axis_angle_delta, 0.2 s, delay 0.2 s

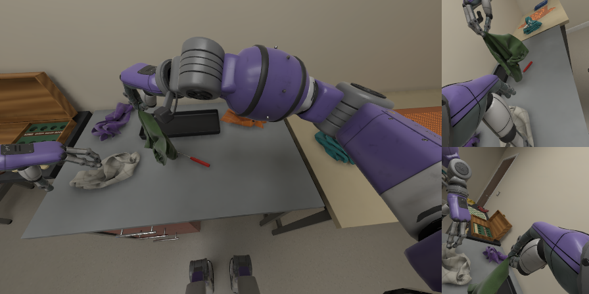R 457 166 1098, 25 39 -88, 48 74 47, 0, tips 17 46 121, 23 56 126, 6 51 123, -10 43 56. L 346 378 970, 0 0 -100, -57 82 0, 96, tips 15 12 123, 23 -104 125, 6 -106 125, -10 -40 67. Base. Head -5 55. Camera 142 -6 1342, 57 -5 -82, -9 -100 0

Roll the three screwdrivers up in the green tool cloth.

right position: 0.7 2.8 -0.1; rotation: 0.39 0.07 0.92 1.0; thumb: 0.1 1.8 -0.9; index: -0.3 -1.5 -0.6; middle: 0.0 -0.7 -0.4; ring: 0.0 0.0 0.0
left position: -0.2 1.6 0.2; rotation: 0.76 0.58 0.30 0.1; thumb: 0.0 0.0 0.0; index: 0.0 -0.1 0.0; middle: 0.0 0.0 0.0; ring: 0.0 0.0 0.0
